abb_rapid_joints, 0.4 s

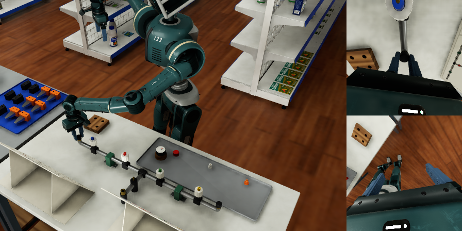R joints -12 113 37 128 -58 94 -131, 299 -296 1226, 0 0 -100, 0 -100 0, 110. L joints 70 14 -80 54 -107 83 -35, 580 114 929, -1 -1 -100, 96 28 -1, 24. Torso joints 506. Base. Camera 721 1441 2127, -34 -68 -65, -90 44 1
T_ROB_R: MoveAbsJ [-11.8,112.6,36.7,128.5,-57.9,93.7,-130.9], vmax, fine, tool0;
T_ROB_R: g_MoveTo 110.0;
T_ROB_L: MoveAbsJ [70.4,14.5,-80.2,53.7,-107.3,82.5,-35.1], vmax, fine, tool0;
T_ROB_L: g_MoveTo 23.6;
Set_torso [506.1];
Set_base [0.0,0.0,0.0];

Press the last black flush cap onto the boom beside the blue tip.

T_ROB_R: MoveAbsJ [-12.3,113.1,36.7,128.0,-57.9,93.4,-131.2], vmax, fine, tool0;
T_ROB_L: MoveAbsJ [69.6,13.6,-80.5,51.6,-107.6,81.2,-36.1], vmax, fine, tool0;
T_ROB_L: g_MoveTo 12.6;
Set_base [-0.1,0.0,0.0];
